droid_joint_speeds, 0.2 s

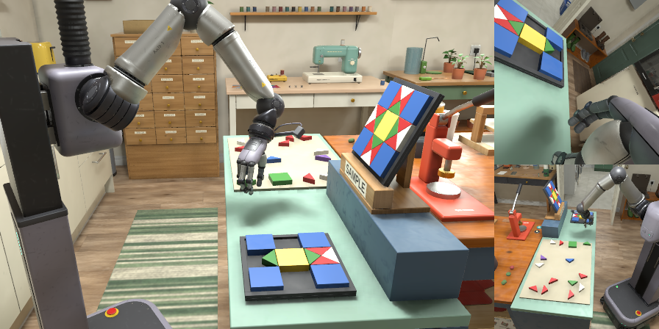R joints 141 5 -27 110 -17 -60 144, 317 -378 876, 0 0 -100, -93 -36 0, 35, tips 13 16 104, 20 63 105, 6 63 105, -8 34 55. Torso joints 702. Base. Camera -212 -1082 1269, 55 76 -36, 81 -59 0

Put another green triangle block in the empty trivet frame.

[0.06, -0.56, 0.67, 0.13, -0.11, 0.15, -0.07, 0.56, 0.000, 0.000, 0.000, 0.000, 0.000, 0.000, 0.000, 0.000, 0.000, 0.000, 0.000, 0.000, -0.001, 0.000, 0.000, 0.00]
